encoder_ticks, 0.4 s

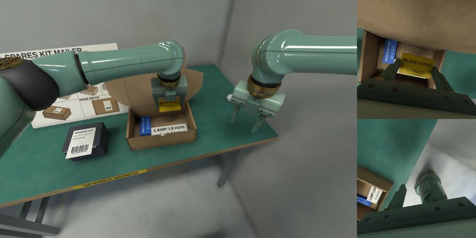R joints 120 44 -109 111 130 -97 128, 473 -199 963, 0 0 -100, -58 -82 0, 55. L joints 102 11 -94 76 109 -100 107, 600 35 931, 25 5 -97, 17 -98 0, 79. Torso joints 265. Base. Head 0 47. Camera 177 0 1299, 68 0 -73, 0 -100 0
3413,2551,807,3307,3531,949,3504,55,3207,2173,982,2911,3282,906,3265,79,265,0,0,2048,2049,2582

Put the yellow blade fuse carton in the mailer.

3414,2552,808,3308,3532,949,3504,55,3110,2144,972,2814,3171,996,3181,69,265,0,0,2048,2049,2583
